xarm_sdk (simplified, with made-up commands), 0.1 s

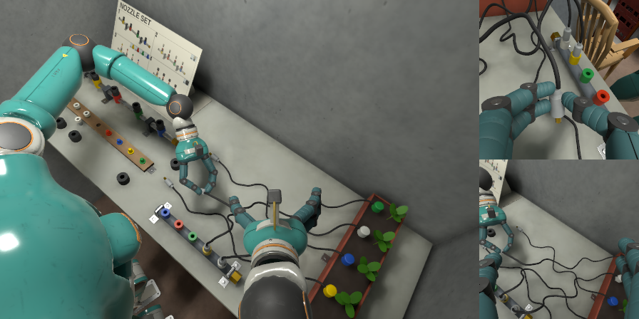R 432 -145 390, 57 58 -58, 80 -56 22, 126, tips 0 -75 146, 12 74 147, -12 74 147. L 388 62 127, -16 -76 -63, -99 14 8, 7, tips 0 11 143, 12 -12 145, -12 -15 146. Base. Camera 237 -269 850, 35 42 -84, 84 -55 7
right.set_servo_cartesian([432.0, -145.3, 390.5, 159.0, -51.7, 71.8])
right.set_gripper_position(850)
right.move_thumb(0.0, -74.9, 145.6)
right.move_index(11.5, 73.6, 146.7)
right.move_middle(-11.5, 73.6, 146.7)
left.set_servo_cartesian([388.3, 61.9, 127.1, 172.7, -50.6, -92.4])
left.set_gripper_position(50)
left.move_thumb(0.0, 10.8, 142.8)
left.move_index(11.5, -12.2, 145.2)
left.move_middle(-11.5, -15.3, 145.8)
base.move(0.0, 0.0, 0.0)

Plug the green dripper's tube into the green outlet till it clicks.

right.set_servo_cartesian([432.1, -145.2, 390.5, 159.0, -51.7, 71.9])
left.set_servo_cartesian([354.2, 31.0, 124.9, 175.6, -59.0, -98.8])
left.set_gripper_position(0)
left.move_thumb(0.0, -12.9, 129.6)
left.move_index(11.5, 7.3, 136.1)
left.move_middle(-11.5, 6.2, 136.3)
